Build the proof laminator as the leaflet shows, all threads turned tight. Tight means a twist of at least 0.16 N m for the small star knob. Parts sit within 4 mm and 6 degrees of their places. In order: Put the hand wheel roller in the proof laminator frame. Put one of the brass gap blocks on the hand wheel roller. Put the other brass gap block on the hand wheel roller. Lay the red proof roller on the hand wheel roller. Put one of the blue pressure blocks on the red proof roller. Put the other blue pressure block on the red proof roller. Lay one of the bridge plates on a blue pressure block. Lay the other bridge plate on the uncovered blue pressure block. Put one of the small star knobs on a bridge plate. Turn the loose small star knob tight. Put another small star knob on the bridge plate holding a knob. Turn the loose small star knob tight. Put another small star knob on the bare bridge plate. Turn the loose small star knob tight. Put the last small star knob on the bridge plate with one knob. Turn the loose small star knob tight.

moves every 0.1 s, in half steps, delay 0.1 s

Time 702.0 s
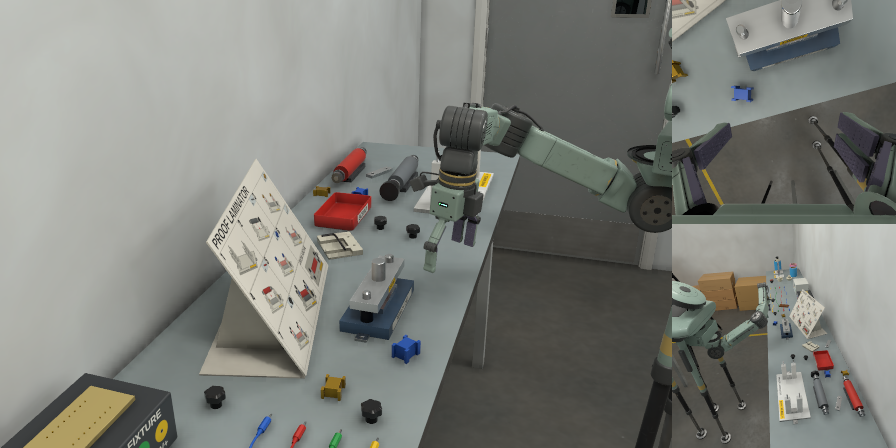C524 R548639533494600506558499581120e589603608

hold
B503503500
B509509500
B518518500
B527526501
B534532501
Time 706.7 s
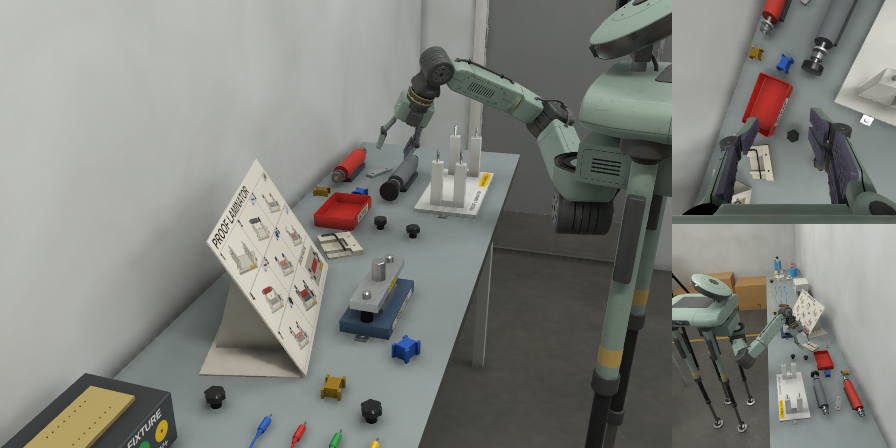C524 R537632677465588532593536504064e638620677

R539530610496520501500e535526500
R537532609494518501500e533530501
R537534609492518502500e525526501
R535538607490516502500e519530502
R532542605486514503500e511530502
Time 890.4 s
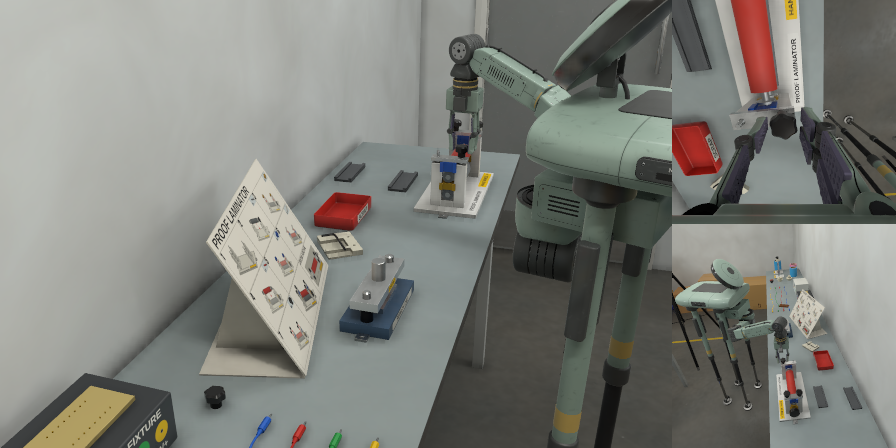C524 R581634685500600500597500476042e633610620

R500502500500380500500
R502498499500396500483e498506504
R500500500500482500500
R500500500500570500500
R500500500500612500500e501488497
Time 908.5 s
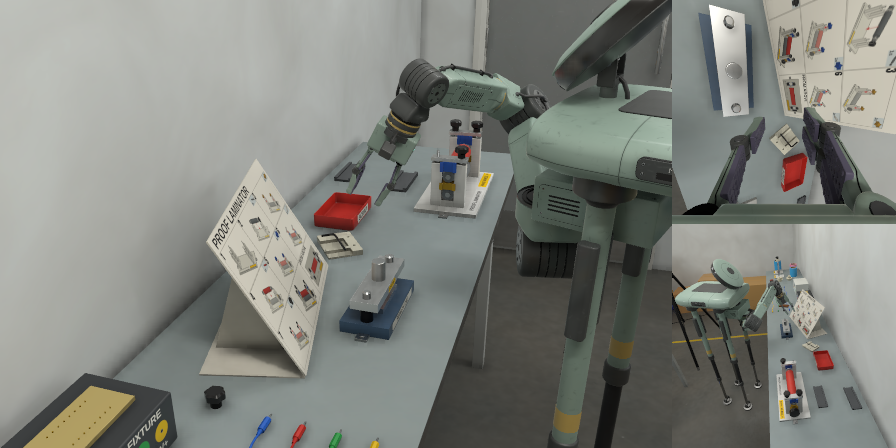C524 R511622568458590512411456515049e592598622

R438506395507448500500e369518485
R437506398508448502500e374518475
R436508399508450502500e379520464
R437508398510450500500e379524454
R436510396511450502500
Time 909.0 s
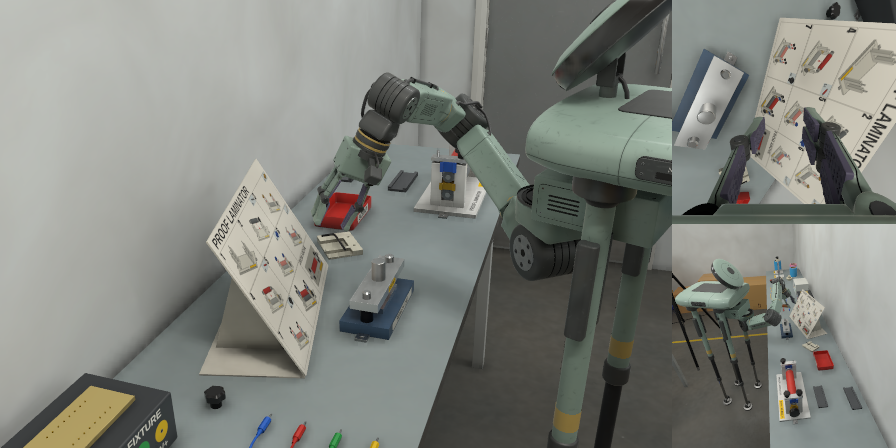C524 R494624539455590499415457468049e557602613

R436512399511454502500
R436512399510454500500e408512430
R434514400510456500500e404530423
R433518403512458499500
R433522405512458497500
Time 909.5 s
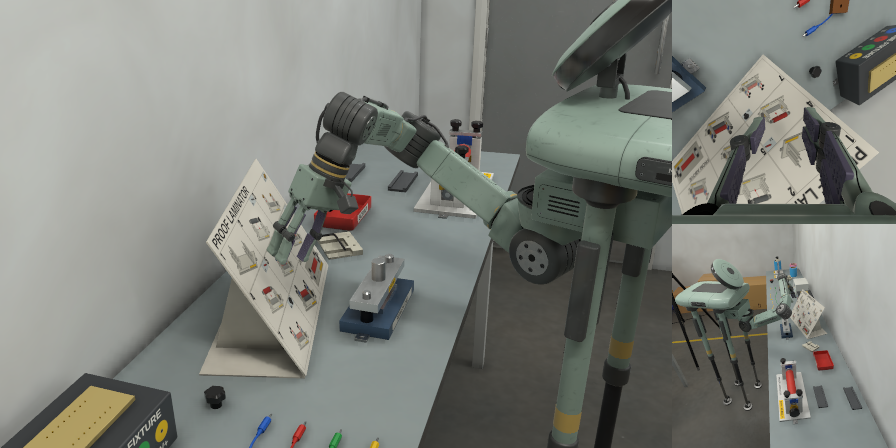C524 R476628511459591489437464431049e531607593

R431522407512460497500
R428530409513462494500e443508399
R428538416514466488500e450510391
R428552426514466485500e455520388
R429572446515468483500e462534395
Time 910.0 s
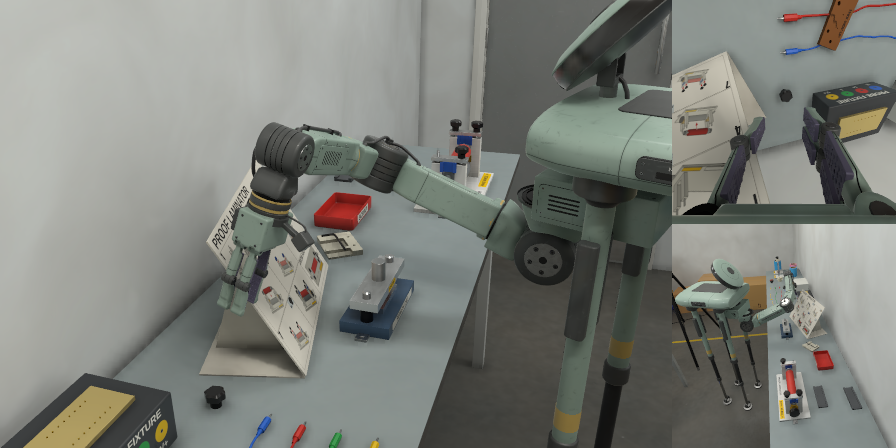C524 R457636486472595489464479409049e516610563

R441590475516472477500e472534410
R462604504516476474500e479540437
R477594520513480477500e486540461
R491570518509486482500
R500542510507492488500
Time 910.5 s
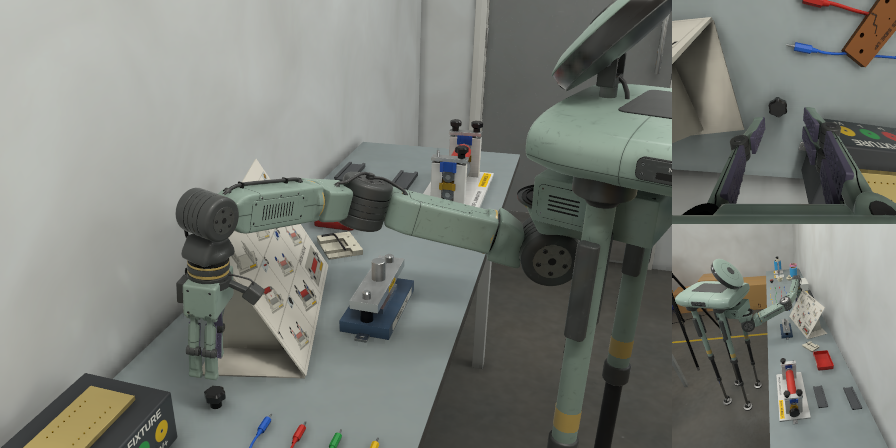C524 R446660483496600498485498401049e510620546

R499516506
hold
hold
R500500500
R500510500
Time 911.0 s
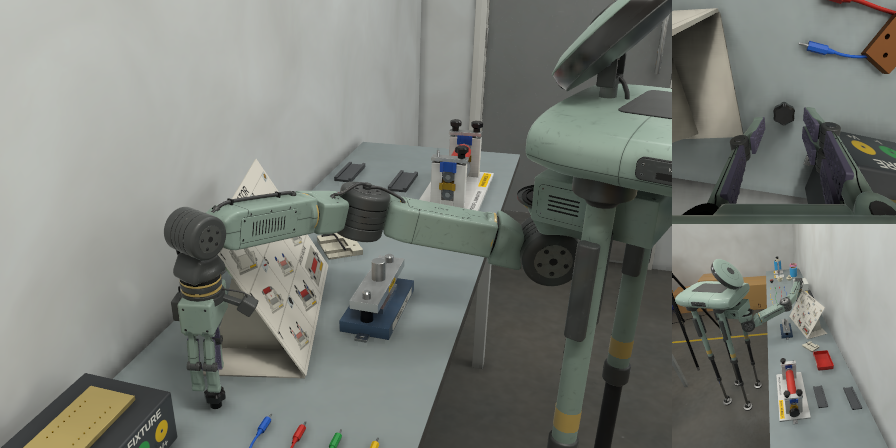C524 R446664484500600500487500401049e510622545

R500528500500502500500
R500540500
R500540500
R501530502
hold
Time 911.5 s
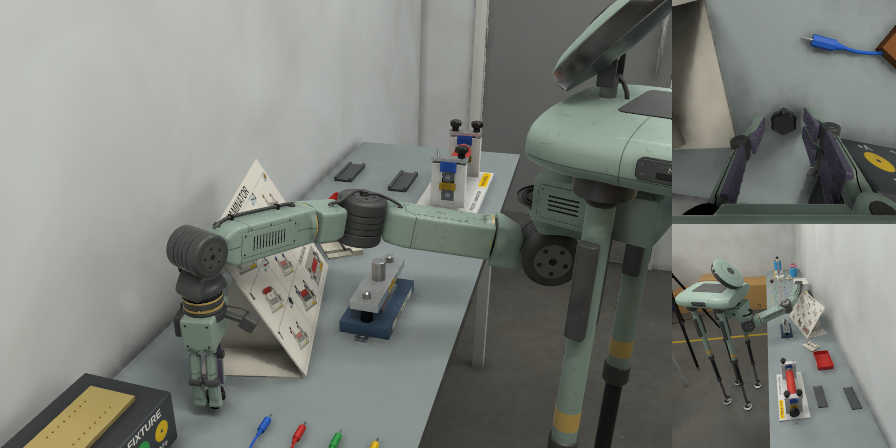C524 R447673484500600500486500401049e509626547

R500502500
hold
R500500500499500498476
hold
R500500500500500500500
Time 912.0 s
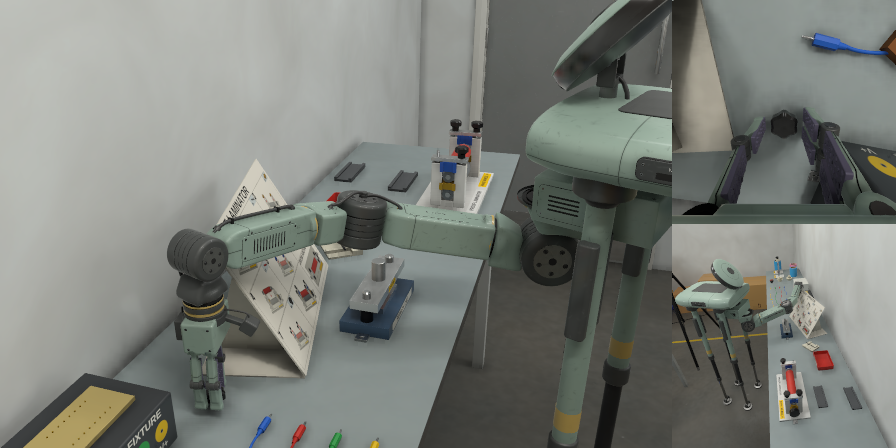C524 R447673484500600500486500401041e509627547

hold
hold
hold
hold
hold
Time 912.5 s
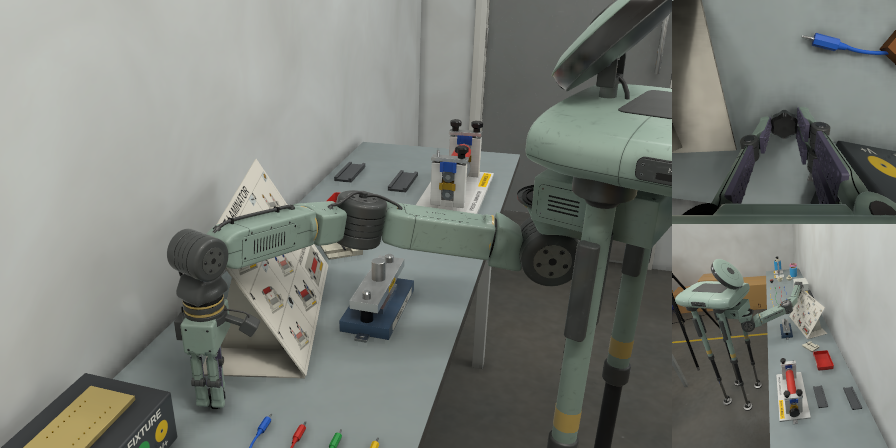C524 R447673484500600500486500401032e509627547

hold
hold
R502478499497498507500e503480512
R509452499495496513500
R532426500491490523500
R554412504489486530500
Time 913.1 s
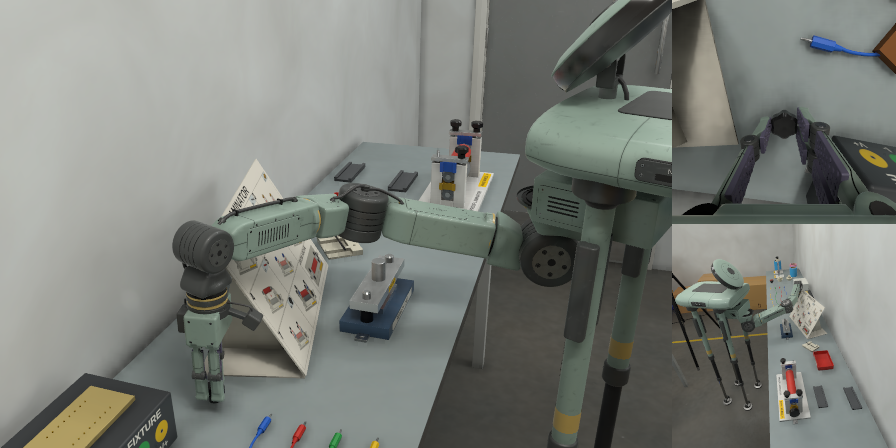C524 R448666483493600497489496401032e511621555

R576416519490482531500
R590426533493480529500e543460609
R593440548497478524500e549466604
R591450559499476520500e553480599
R590458572504476517500e558488596
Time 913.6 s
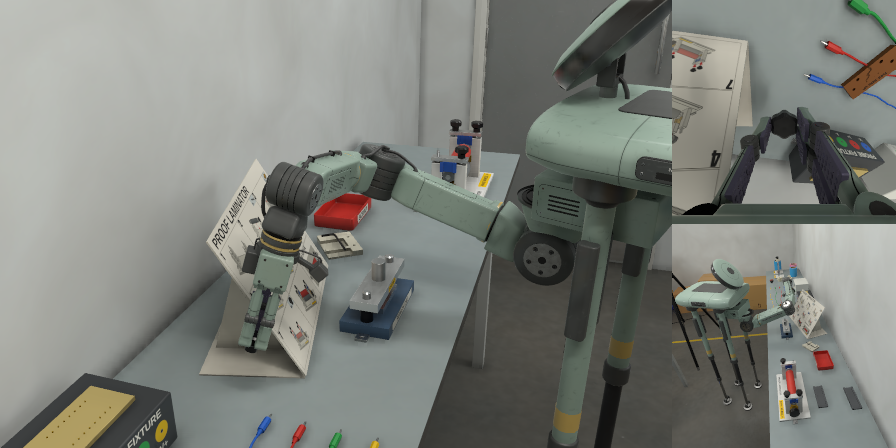C524 R470646492467593487509489401032e523612584

R587462581510476515500e561492589
R583468586515474511500e563496581
R578472592518472509500e565504577
R573476596521472505500e565510570
R571478600525474505500e568510565
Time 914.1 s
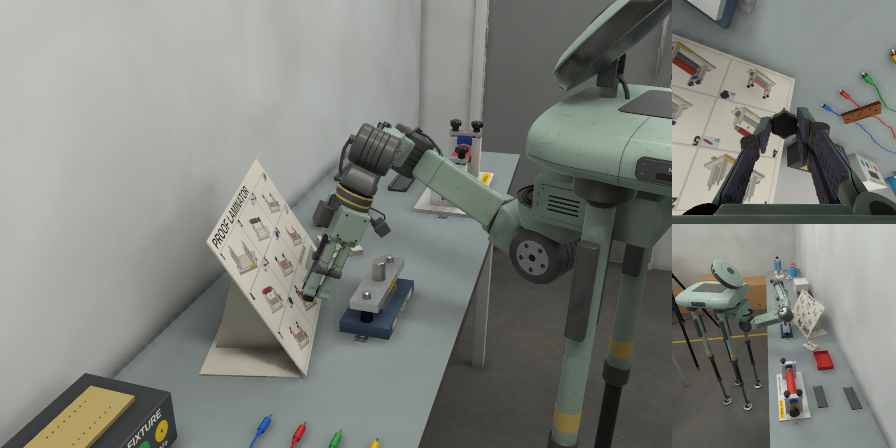C524 R493637514457590488534503406032e541612607

R568478603527472504500e583502564
R566480603528472502500e598492562
R563484607530472499500e614484557
R561484611532470497500e619490550
R558484610533470495500e631486539
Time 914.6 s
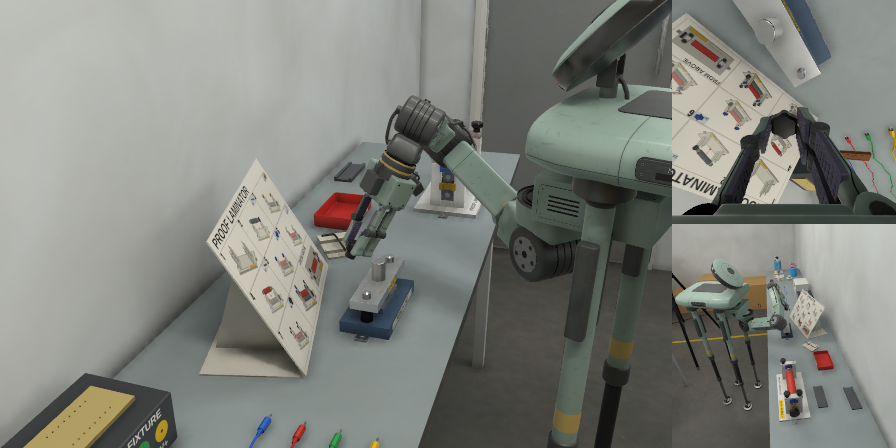C524 R511632543456590499557527422032e569611623

R557486611534472493500e640482528
R556486614535470491500e641488518
R555488615534470486500e642490505
R551490618533470485500e635492492
R551488618532470483500e627494484
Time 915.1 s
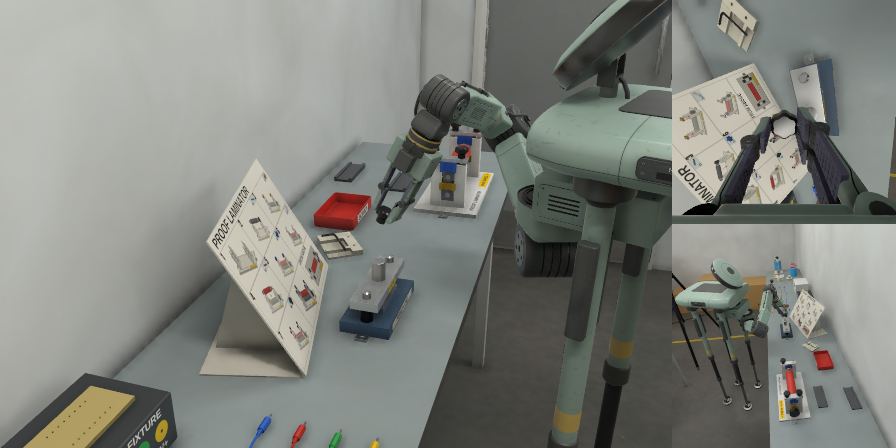C524 R527628573461591516578541452032e607609627

R549488617530470480500e614492475
R547490618526470478500e602492469
R546490617523472477500e588492466
R544492618520472476500e575496468
R544494620515472475500e562492467
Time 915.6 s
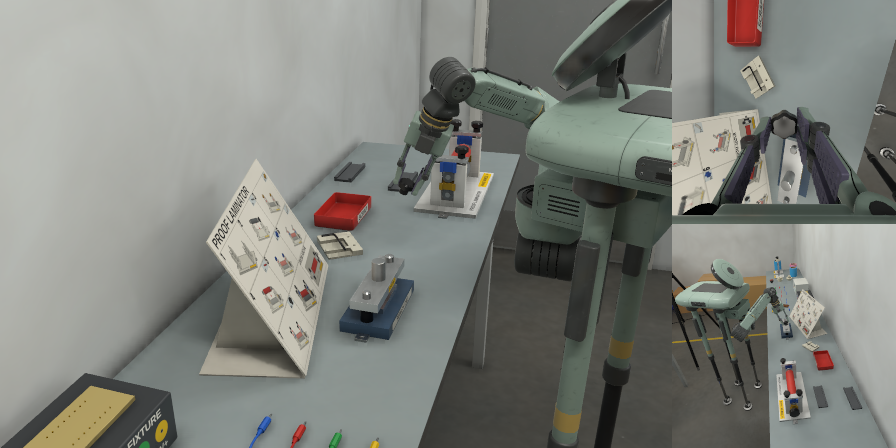C524 R540626604473592528594532486032e633608620

R544494620510472476500e545498477
R540494618506472477500e525500487
R540496618500472476500e514490488
R538496619494474477500e499494498
R538498619487474477500e482500510
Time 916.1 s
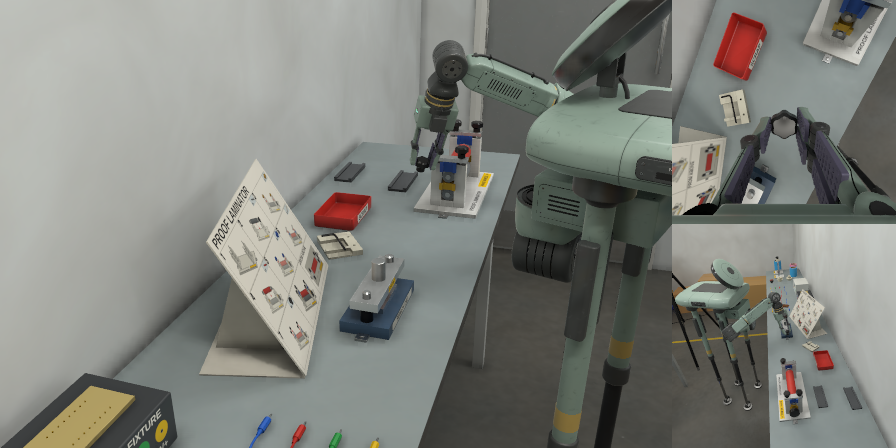C524 R551624637486596526599510514032e639607616

R535502619481474479500e470484509
R534500620476476483500e454484514
R535500622475478485500e435492525
R531506619479478490500e428496525
R530508618488480493500e428496522
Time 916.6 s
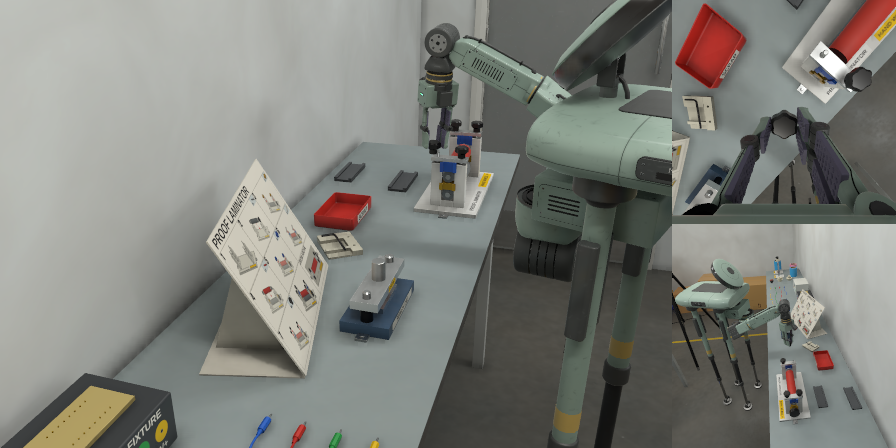C524 R561624669498600503594501535032e625604621

R526512608498484497500e435500518
R517522578503490498500e460510515
R508530543504494499500e488516511
R504522519
R502508506500500500500
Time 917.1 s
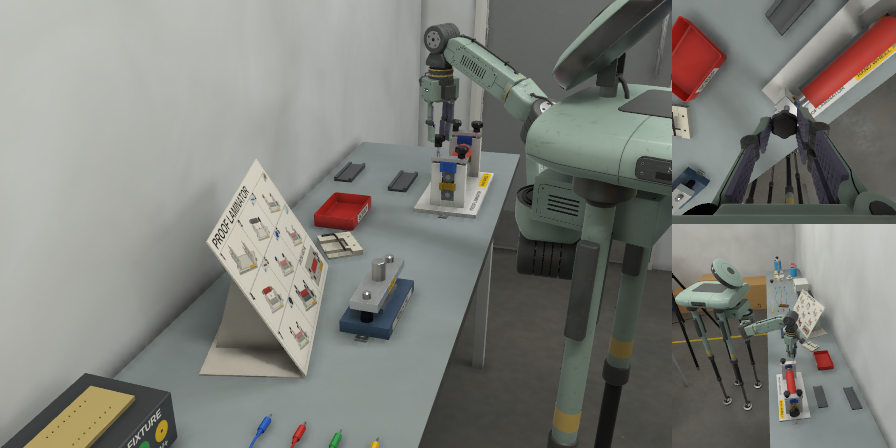C524 R566629689500600500589500545032e616606625

hold
hold
hold
hold
R497504499
R497510499
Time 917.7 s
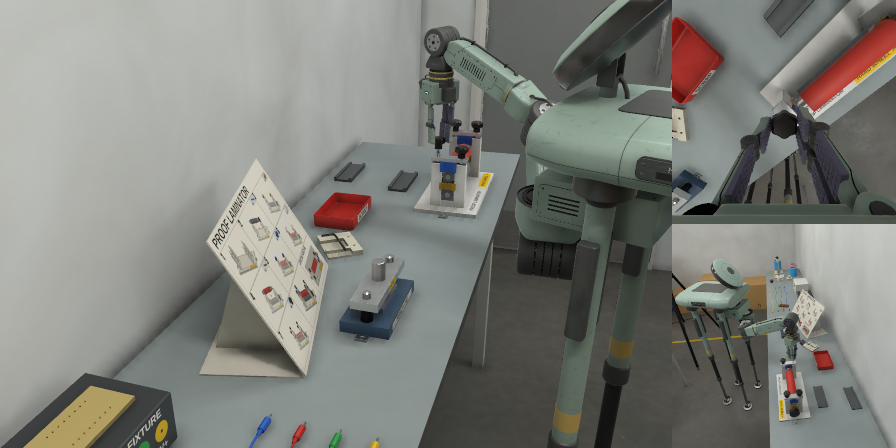C524 R566630690500600500589500545032e616607625

R500512500
R501512502
R500512500
R500514500500508500500
R500508500500550500500
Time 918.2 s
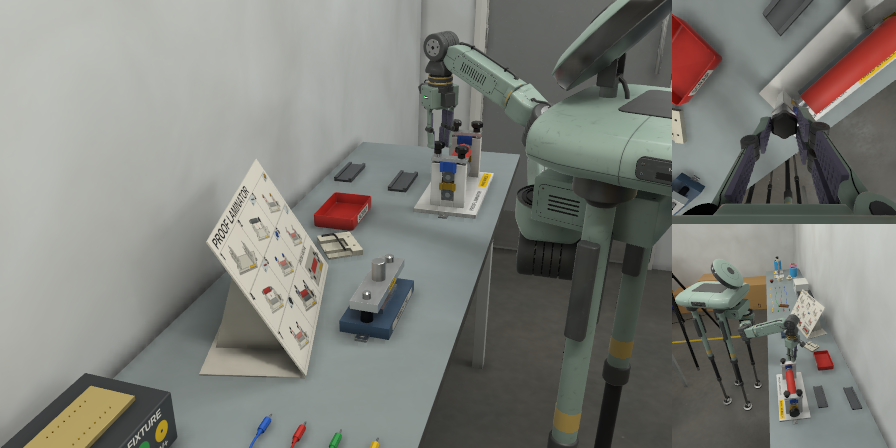C524 R566634690501600500590500543032e617609625

R500504500501594502500e505494497
R500504500500614500500
R500504500500618500500e502490496
R500504500500620500500
R500504500498620501500e502490496
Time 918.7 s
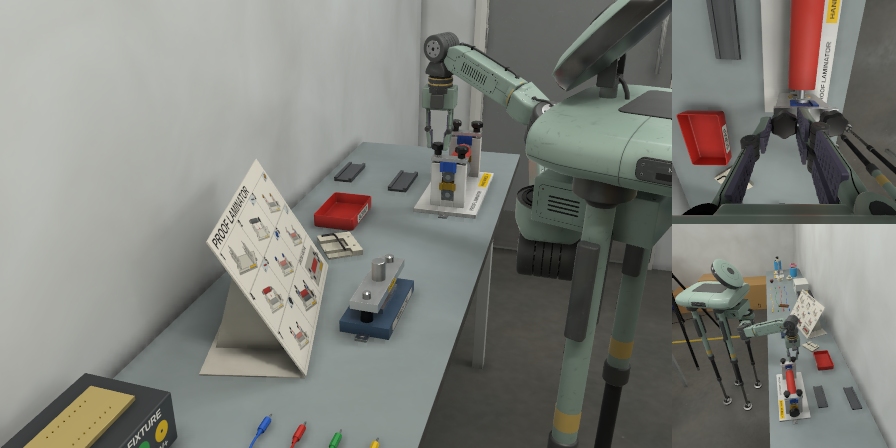C524 R566634690500600500585500447032e618607624

R500504500500620500500
R500504500500622500500e504490495
R500504500500618500500
R500504500500620500500e501490494
R499504498500618500500
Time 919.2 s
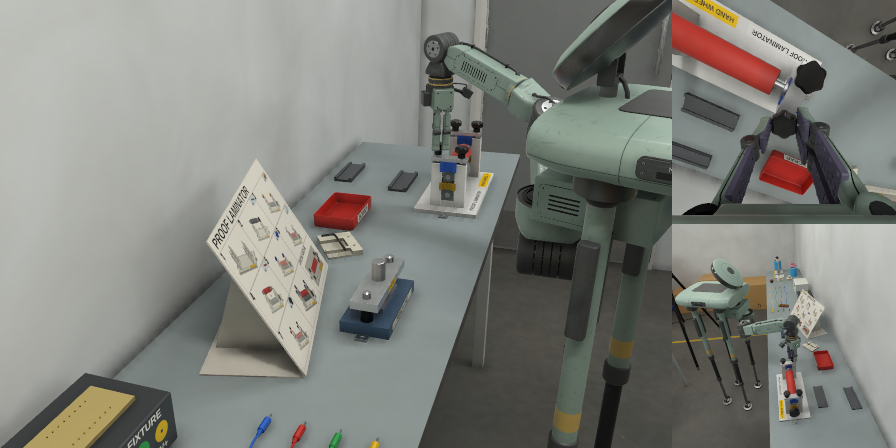C524 R566634690500600500490500400032e618604623

R499504498500620500500e502486492
R499504498500618500500
R499504498500618500500e501486494
R499504498500620500500
R499504498500618500500e500486493
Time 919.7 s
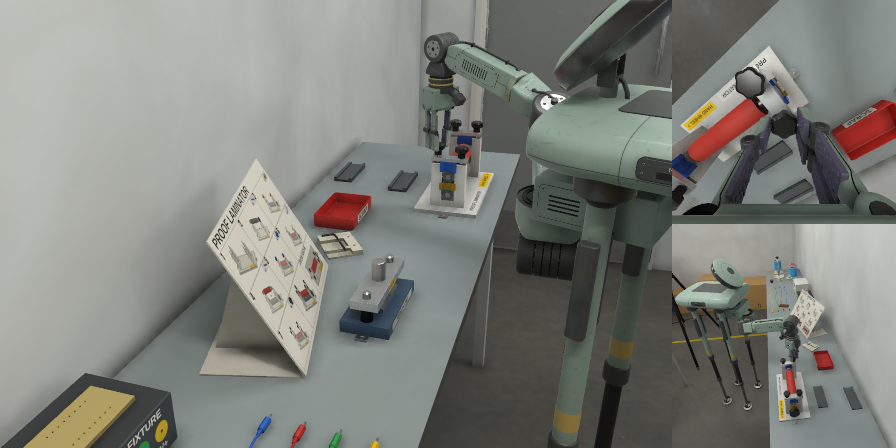C524 R566634690500600500406500466032e618600621

R497504499500618500500
R497504499500618500500e497486492
R497504499500622500500e501496497
R497504499500620500500
R497504499500618500500
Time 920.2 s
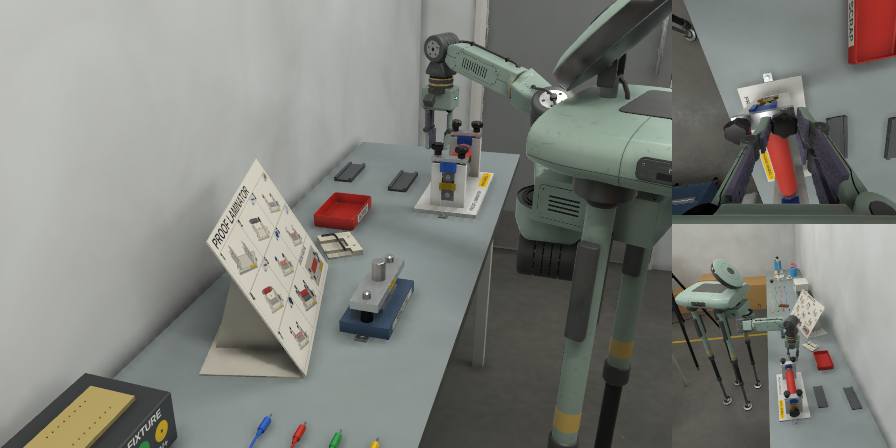C524 R566634690500600500428500569032e617598620

R498504501500618500500e502506503
R498504501500618500500
R498504501500622500500e499492496
R498504501500620500500
R498504501500612500500e500500500
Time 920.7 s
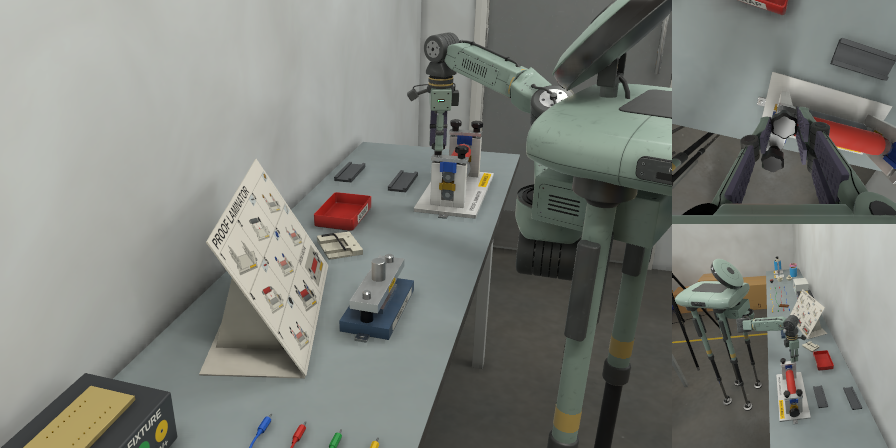C524 R566634690500600500529500596032e617597620

R498504501500572500500
hold
R498504501500504500500
hold
hold
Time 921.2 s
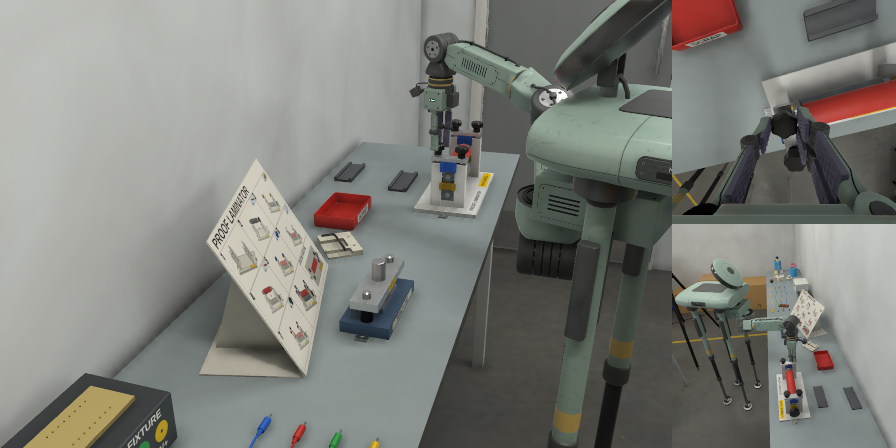C524 R566634690500600500558500581032e617597620

R500500500
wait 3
R498502501500450500510
R498502501500400500509
R498504501500382500500e503514508
R500502500500380500500
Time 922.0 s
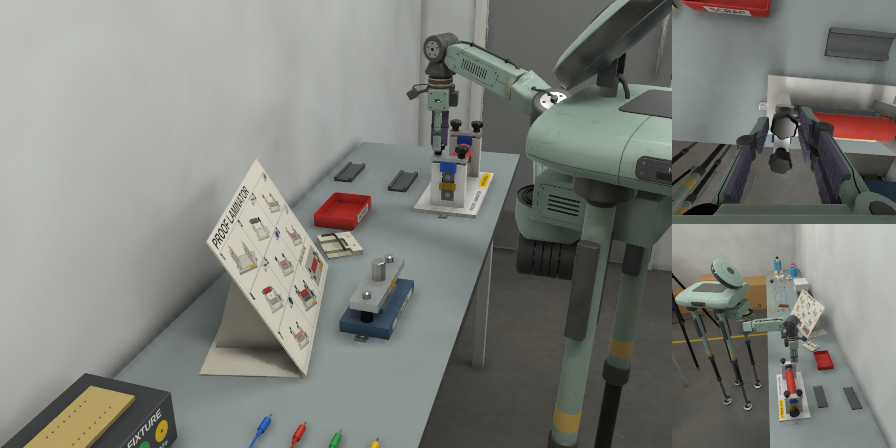C524 R566634690500600500504500600041e618600621

R502500499500380500500e502512506
R502502499500380500500
R500500500500380500500e500512507
R500500500500382500500
R500500500500380500500e499510506
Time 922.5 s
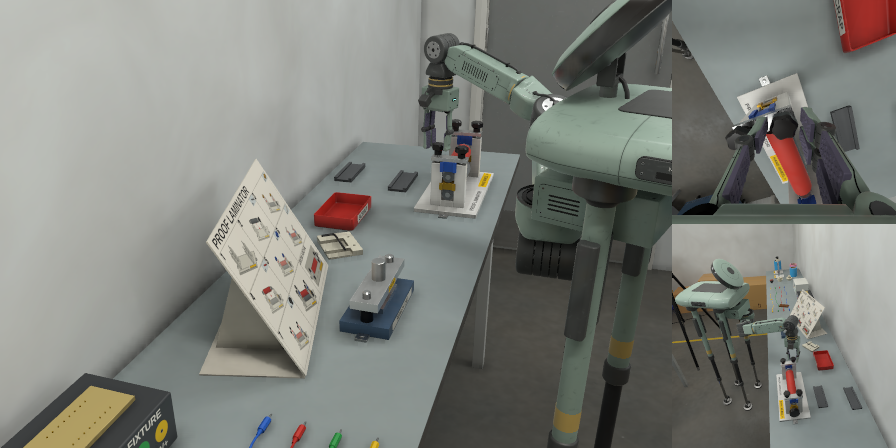C524 R566634690500600500411500546041e619604623

R498500501500382500500
R500500500500382500500e496508505
R500502500500380500500
R500500500502382499500e499508506
R500500500502380499500
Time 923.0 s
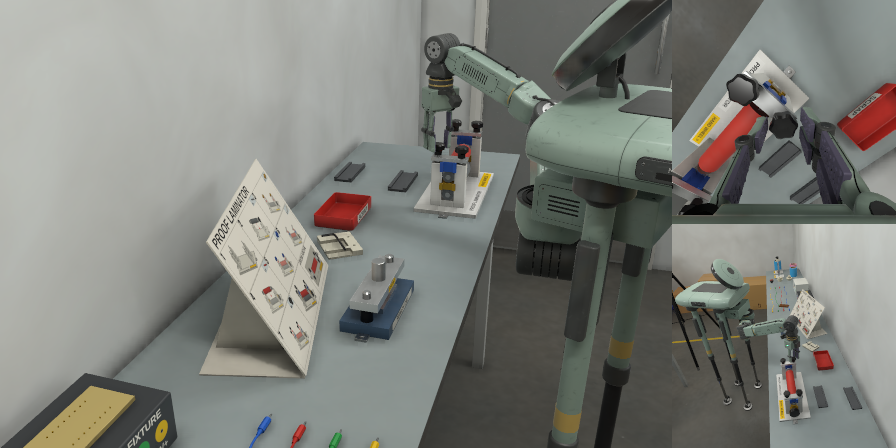C524 R566634690500600500419500441041e618607624

R500500500500380500500e498508504
R500502500500380500500
R500500500500380500500e498506504
R500500500500380500500
R500500500500382500500e498504504
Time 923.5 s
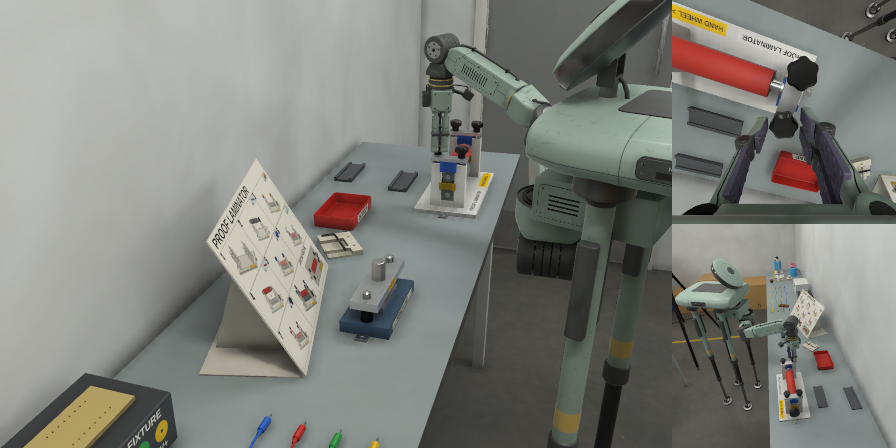C524 R566634690500600500519500402041e618609625

R500500500500380500500
R500500500502380499500
R500500500500380500500e498504501
R500500500500382500500
R500500500500384500500
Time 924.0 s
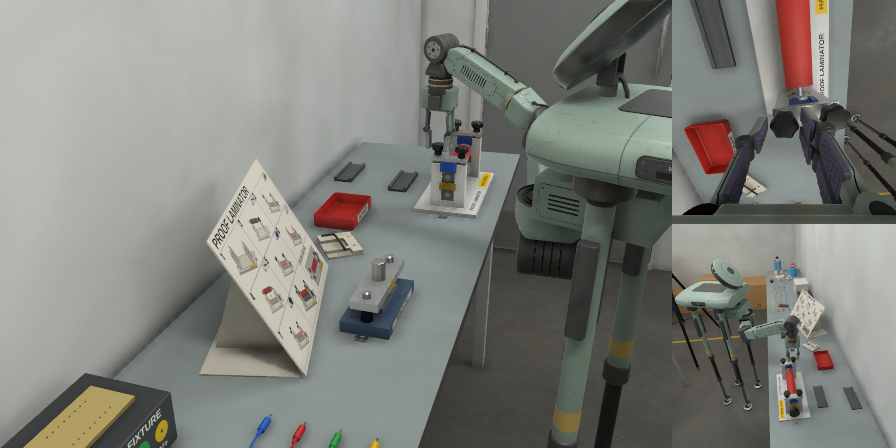C524 R566634690500600500597500475041e617611626

R500500500500382500500e498504501
R500500500500398500483
R500500500500482500500e502494496
R500502500500570500500e506478491
R500500500500610500500
